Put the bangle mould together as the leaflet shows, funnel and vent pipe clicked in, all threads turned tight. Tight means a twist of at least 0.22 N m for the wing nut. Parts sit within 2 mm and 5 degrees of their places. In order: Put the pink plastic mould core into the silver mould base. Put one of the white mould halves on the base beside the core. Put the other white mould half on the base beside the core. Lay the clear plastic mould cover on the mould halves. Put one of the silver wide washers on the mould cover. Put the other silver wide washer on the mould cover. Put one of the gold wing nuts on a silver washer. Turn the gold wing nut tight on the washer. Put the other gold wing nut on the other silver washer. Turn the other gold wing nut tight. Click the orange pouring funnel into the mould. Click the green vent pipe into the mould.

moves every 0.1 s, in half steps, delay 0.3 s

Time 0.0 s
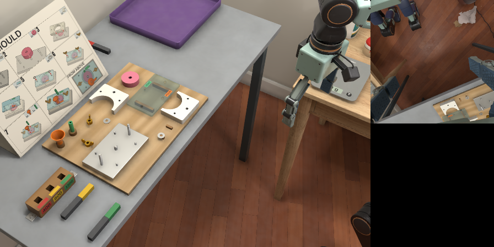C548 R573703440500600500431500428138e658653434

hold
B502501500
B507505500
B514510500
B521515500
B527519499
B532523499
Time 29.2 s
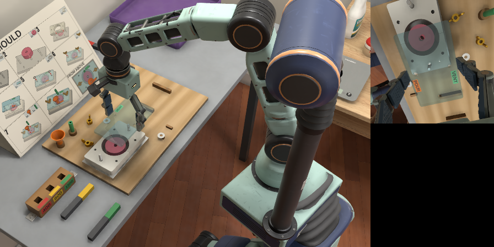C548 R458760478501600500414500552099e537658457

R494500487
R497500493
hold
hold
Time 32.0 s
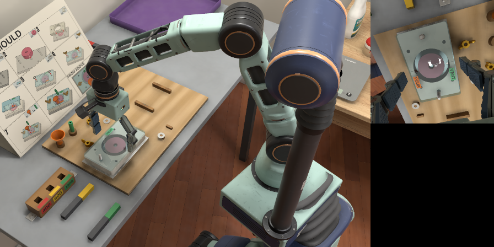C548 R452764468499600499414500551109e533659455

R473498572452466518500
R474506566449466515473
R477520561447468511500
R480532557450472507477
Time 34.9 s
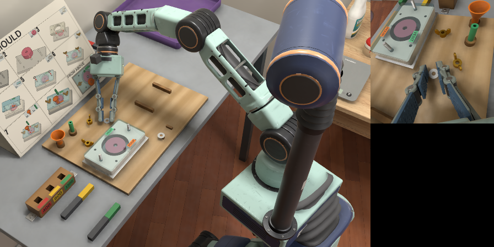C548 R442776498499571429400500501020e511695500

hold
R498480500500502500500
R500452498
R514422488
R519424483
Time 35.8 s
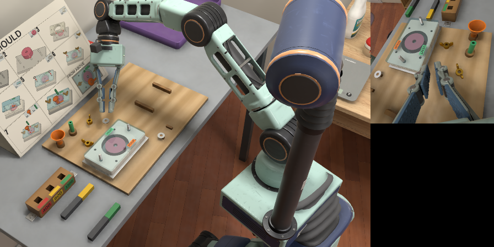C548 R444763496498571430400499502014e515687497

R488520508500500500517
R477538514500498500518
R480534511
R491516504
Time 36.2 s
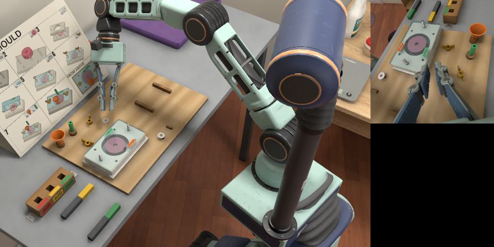C548 R445762496498571430400500502014e515687497

hold
hold
hold
R500518500
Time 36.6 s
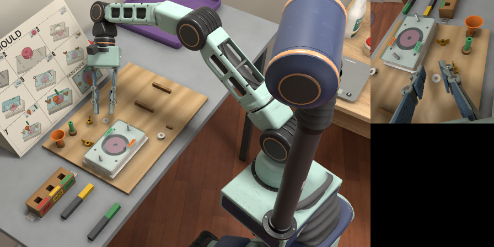C548 R441768498499571429400500501032e511693499

R500538500
R500542500
R500534500
R500522500
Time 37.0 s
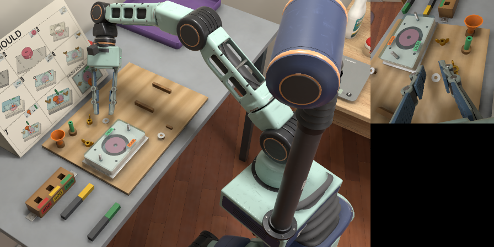C548 R441769498499571430400500501032e511693499

R500508500
hold
hold
R500504500
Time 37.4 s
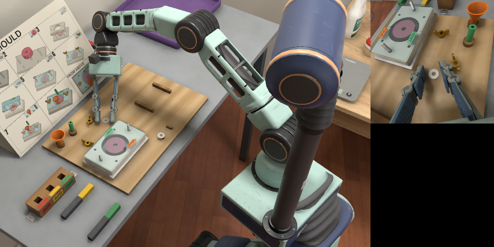C548 R441776498499571429400500501032e510696501

R500504500500500500490
R500504500500500500490
R500504500500500500490
R498504500500500500489
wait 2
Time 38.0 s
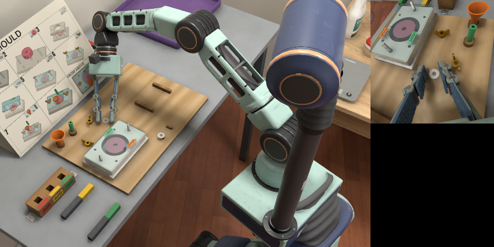C548 R442776498499571429400500501023e510696501

hold
hold
R500480500
R502452498
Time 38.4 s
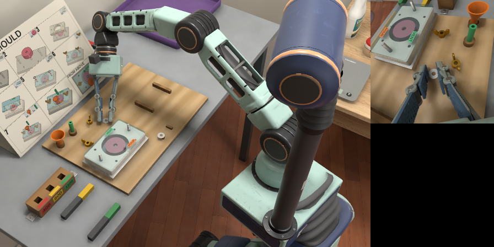C548 R442776498499570429400500501019e510697501

R514420488
R529412475
R553436455
R572470440
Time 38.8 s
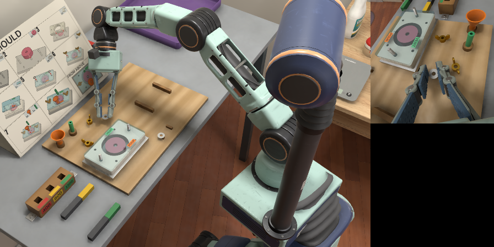C548 R442770498499571429400500501019e511694500

R569494445
R552504459
R531508473
R517506485
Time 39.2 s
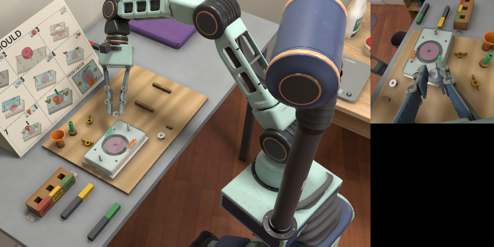C548 R454758488498571429400499502019e521678492

R510504492
R507502495
hold
hold
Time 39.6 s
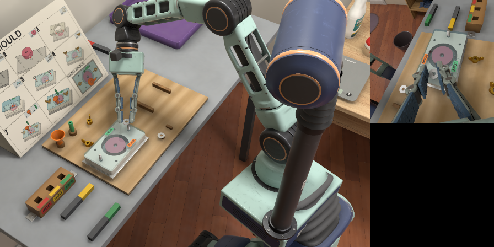C548 R460759482499571429400500501019e527672488

hold
R500502500
R500506502
R500508502
R500510502
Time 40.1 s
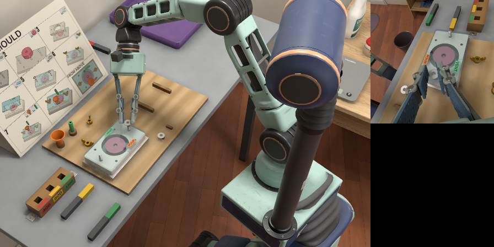C548 R461760482499571429400500501019e527671487

R500512500
R500512500
R500510500
R500510500
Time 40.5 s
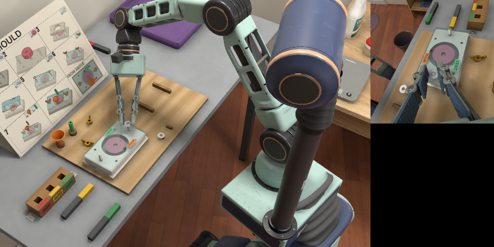C548 R461761482499570429400500501019e527672488

R500512500
R500512500
R500510500
hold
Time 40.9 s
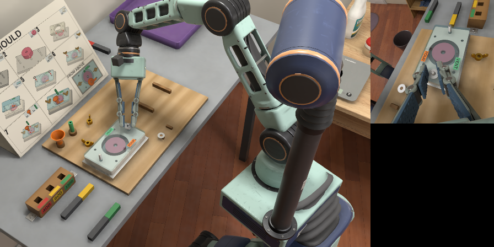C548 R461764482499570429400500501019e526672488

R500502500
hold
hold
R500500500500500500512
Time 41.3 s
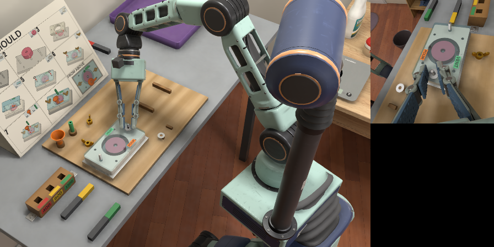C548 R461766482499571429400500501019e526673489

hold
hold
hold
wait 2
R500478500
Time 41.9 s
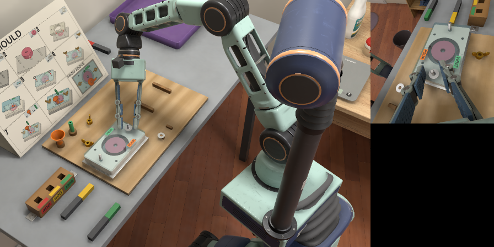C548 R461766482499571429400500501032e526673489

R504456499504498501500
R529456499518488501500
R553470497532476502500
R560486496542466503500
R555496498548458507500
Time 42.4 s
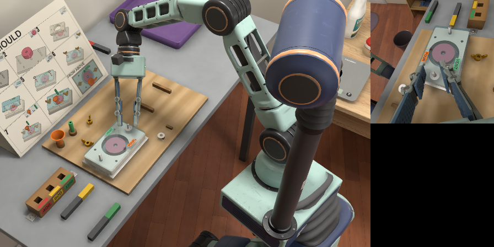C548 R462760482500573431400500499032e529669485

R549504499549456511500
R547510498548454515500
R547522498545450518500
R543534500541450522503
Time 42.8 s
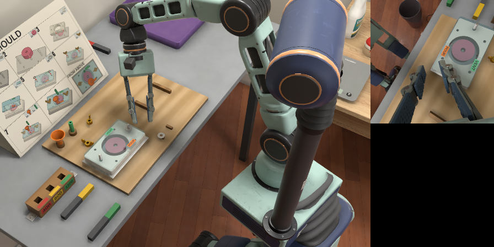C548 R474757482511591459404499473032e540659470

R528542501531456520500
R516544501520466514500
R506532501509480506500
R502514500504492503500
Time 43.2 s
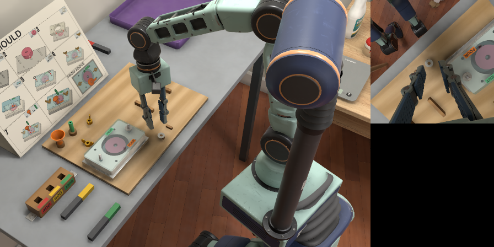C548 R483762481506599490417500444033e552654459

R500504500
hold
hold
hold
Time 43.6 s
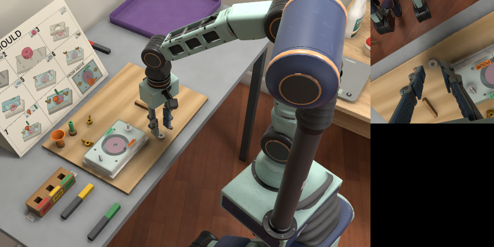C548 R485768482500600501428500430035e556653456

R500512500
R500526500
R498530498
R498524498
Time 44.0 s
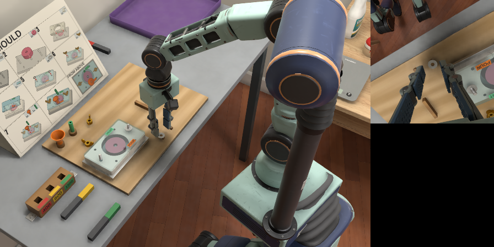C548 R485769482500600501428500430035e556653456

R500514500
R500506500
R500502500
hold
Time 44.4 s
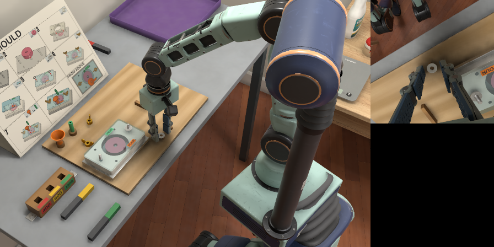C548 R485775481500600500428500430035e553653458

R500500500500500500474
hold
hold
hold
hold
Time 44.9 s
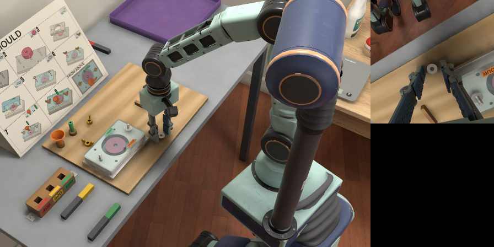C548 R485775481500600501428500430034e553654458

hold
hold
hold
R500480500
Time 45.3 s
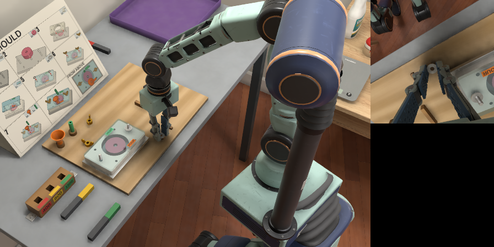C548 R485775481500600501428500430020e553654458

R496456497
R477436484
R453432467
R431450453
R417470442
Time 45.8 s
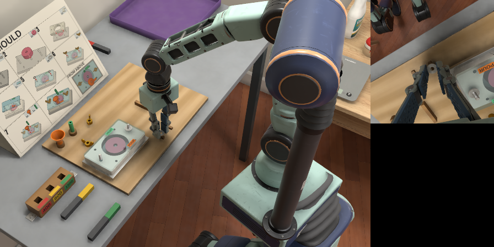C548 R485770481500600501428500430020e555653456

R408488435
R408496435
R411502439
R419504443
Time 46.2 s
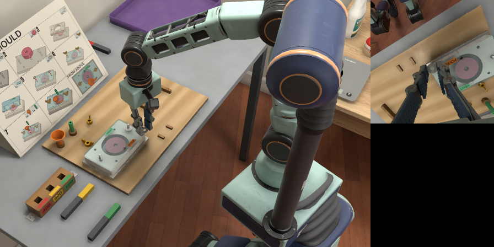C548 R471759472500600501428501431020e550654457

R437506456
R455506470
R473506481498500502500
R484504489
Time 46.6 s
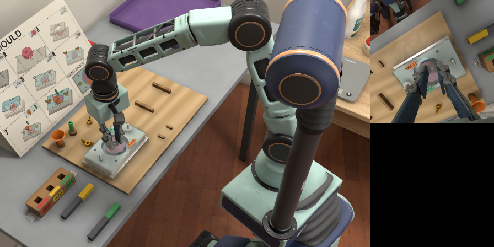C548 R450759457501600501428501430020e532660459

R491504494
R496504497
hold
hold
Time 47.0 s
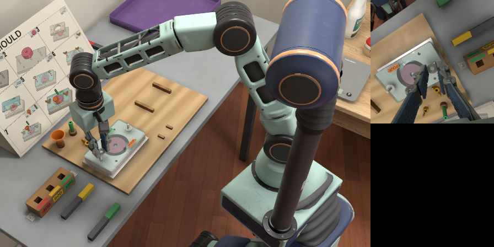C548 R445760453500600500428500431020e528662459

R500500500
R500504498
R498506498
R498508500
R500510500
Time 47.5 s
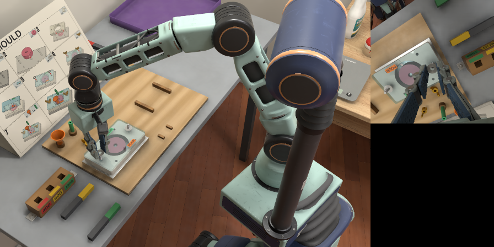C548 R444761453500600500428500431020e528662459

R500512500
R500510500
R500510500
R500510500
